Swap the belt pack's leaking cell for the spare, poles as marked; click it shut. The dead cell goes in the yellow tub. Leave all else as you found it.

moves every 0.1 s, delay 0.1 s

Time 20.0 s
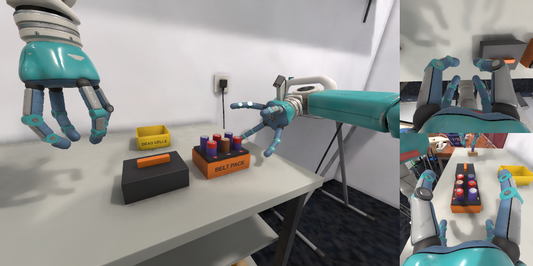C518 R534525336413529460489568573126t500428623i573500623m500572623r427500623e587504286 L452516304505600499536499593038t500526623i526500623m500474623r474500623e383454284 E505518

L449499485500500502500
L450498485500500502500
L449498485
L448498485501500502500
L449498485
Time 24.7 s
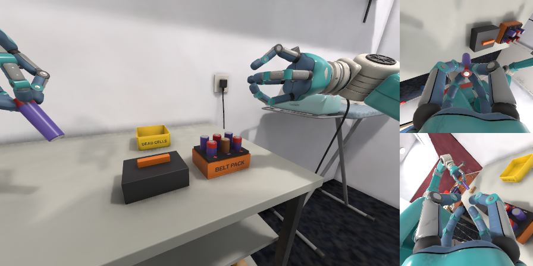C518 R528495322400501499501599489023t500479621i515500619m500515619r485500619e609523264 L440502303558582495531484594014t500514620i514500619m500487620r486500620e362451251 E505518

R498489494491505501500 L545491515499500478500
R499493496494503501500 L546491515499500479500
L546492515498499479500
L545492514498499479500
L545492514499499479500
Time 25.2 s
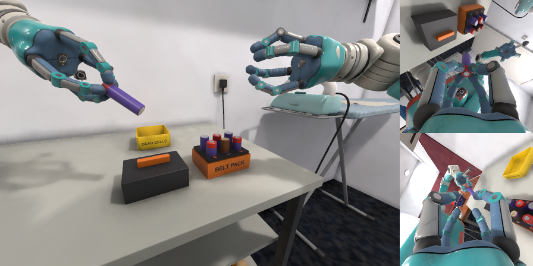C518 R527490320400500508497596473038t500475623i525500623m500525623r475500623e613522261 L466497311585552493523476594014t500514620i514500619m500487620r486500620e367458267 E505518

L546492514499500479500
L546492513499500480500
L543492513499499481500
L537493511499499483500
L530494508499500486500
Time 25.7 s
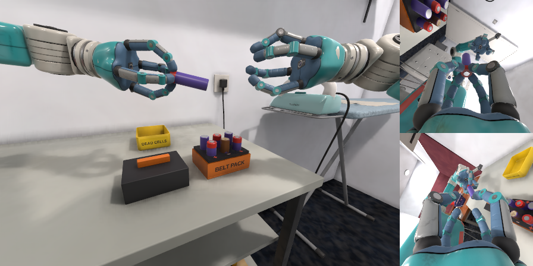C518 R527490320400500508498596474038t500475623i525500623m500525623r475500623e613522261 L491492319598516492513472595014t500514620i514500619m500487620r486500620e378478283 E505518

L521495505499500491500
L512497502500500495500
L505498500500500497500
hold
hold
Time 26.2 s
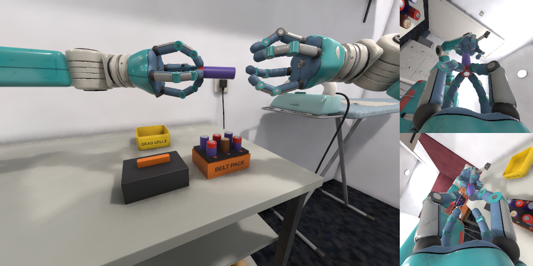C518 R527490320400500508498596474038t500475623i525500623m500525623r475500623e613522261 L501490322600500492508471596014t500514620i514500619m500487620r486500620e386489288 E505518

R497501500
R494503501500500501500
R489506502500501502500
R486508502500501502500
R485505502 L500498499
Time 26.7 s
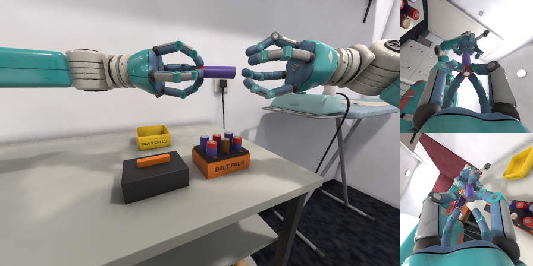C518 R524492321400498508496596473038t500475623i525500623m500525623r475500623e611524262 L501490322600500492508472596014t500514620i514500619m500487620r486500620e386489288 E505518

R485500501500500501500
R489498500
R494498499
hold
hold
